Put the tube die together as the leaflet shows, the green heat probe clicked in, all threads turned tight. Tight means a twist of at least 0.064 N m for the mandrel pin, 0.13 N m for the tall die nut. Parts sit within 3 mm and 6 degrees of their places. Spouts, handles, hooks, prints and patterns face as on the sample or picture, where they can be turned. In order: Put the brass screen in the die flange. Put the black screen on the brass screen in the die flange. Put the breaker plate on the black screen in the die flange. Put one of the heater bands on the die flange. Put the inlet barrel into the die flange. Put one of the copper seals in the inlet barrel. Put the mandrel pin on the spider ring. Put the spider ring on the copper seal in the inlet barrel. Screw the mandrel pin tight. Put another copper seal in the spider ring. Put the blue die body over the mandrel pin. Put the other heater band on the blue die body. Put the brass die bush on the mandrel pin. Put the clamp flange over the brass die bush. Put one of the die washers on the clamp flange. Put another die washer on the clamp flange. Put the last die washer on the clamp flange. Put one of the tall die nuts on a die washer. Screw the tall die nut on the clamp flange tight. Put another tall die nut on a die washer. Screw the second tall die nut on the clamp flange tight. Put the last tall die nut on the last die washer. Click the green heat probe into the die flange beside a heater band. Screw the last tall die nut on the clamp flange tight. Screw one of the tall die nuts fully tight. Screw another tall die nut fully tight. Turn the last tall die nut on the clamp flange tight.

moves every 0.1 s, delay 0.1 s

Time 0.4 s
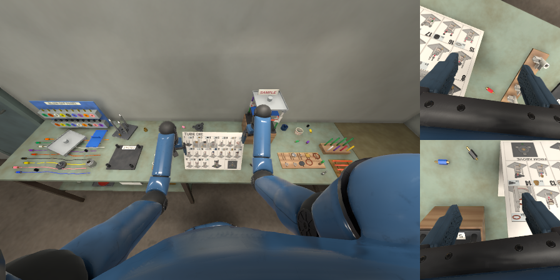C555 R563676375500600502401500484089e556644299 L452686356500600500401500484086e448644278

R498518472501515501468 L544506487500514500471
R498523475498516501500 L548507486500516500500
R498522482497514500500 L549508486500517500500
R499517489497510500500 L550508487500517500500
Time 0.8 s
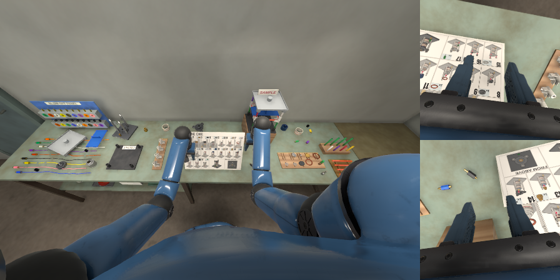C555 R562685364500600502400500506049e555650288 L471689351499600500400499506050e454646275

R499510495498505500500 L550508487500516499500
R500504498 L549508486500516499500
L549507486500516500500
L550507486500516500500
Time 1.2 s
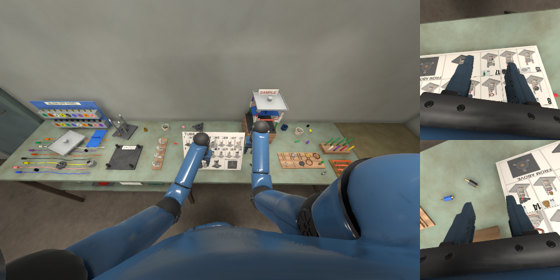C555 R562689362500600500401500513049e555651285 L493693345500600500405500531050e462646272

L548507486500516499500
L544506487500515499500
L535505490500512499500
L523503494500507500500
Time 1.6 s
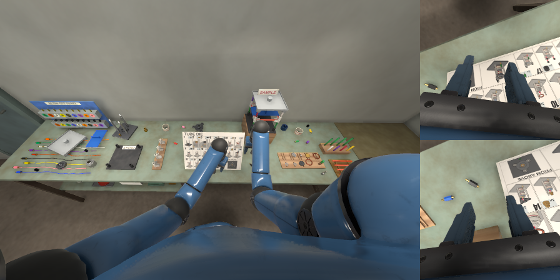C555 R562689362500600500401500513049e555651285 L514696339500600500415500552050e470644272

L512502497500504500500
hold
hold
hold
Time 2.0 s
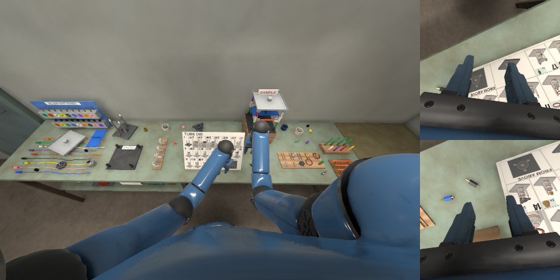C555 R562689362500600500401500513049e555651285 L518697338500600500418500557050e474643272

hold
R500500500
B502495497
B506487492
B511479486
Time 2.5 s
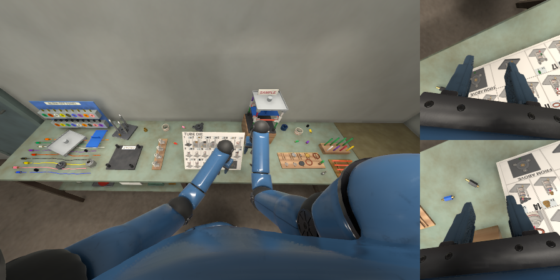C555 R562688362500600500401500513049e556651285 L519696338500600500418500557050e474643272

R504502502500501501500 B514471481
R504503503 B517463477
B520456473
B523451469
